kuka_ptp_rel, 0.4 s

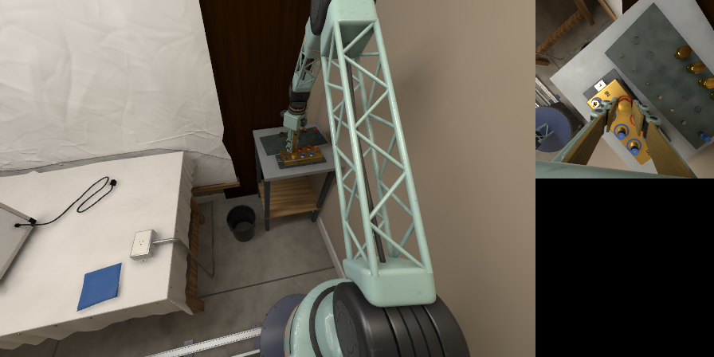R joints 9 57 87 0 36 128, 902 -132 87, 0 0 -100, 69 -73 0, 38. Torso joints 254. Camera 55 194 859, 63 -13 -77, -20 -98 0

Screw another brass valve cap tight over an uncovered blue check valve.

PTP_REL {A1 0.01, A2 -0.34, A3 0.04, A4 0.02, A5 0.31, A6 -8.06}
